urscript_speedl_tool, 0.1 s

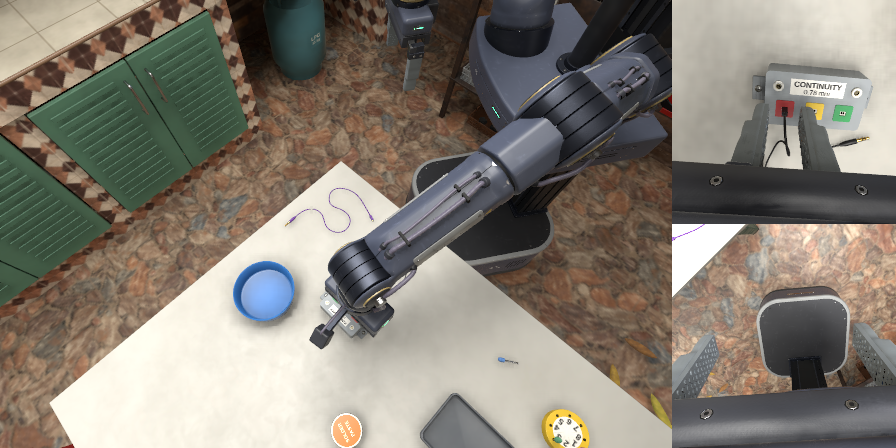R 106 500 589, 0 100 0, -19 0 98, 110. L 19 699 166, 0 100 0, -70 0 71, 24. Camera 751, -3 89 45, 100 3 0

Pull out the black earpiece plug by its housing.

speedl(in_tool([0.000, 0.000, 0.000, 0.00, 0.00, 0.00]), a=5) # right
rq_move(0) # right
speedl(in_tool([-0.001, 0.003, 0.023, 0.00, -0.01, 0.04]), a=5) # left
rq_move(200) # left
